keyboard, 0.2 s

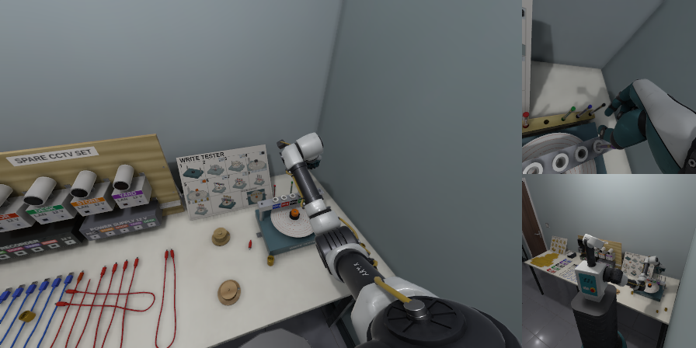R 183 500 639, 0 100 3, 38 -3 92, 8, tips 15 30 124, 15 64 125, 7 44 74, -10 41 66, -21 39 60. Base. Camera 736, 0 62 78, 100 0 0

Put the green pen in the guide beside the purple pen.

> a18 f23 w24 k1 q4 x1
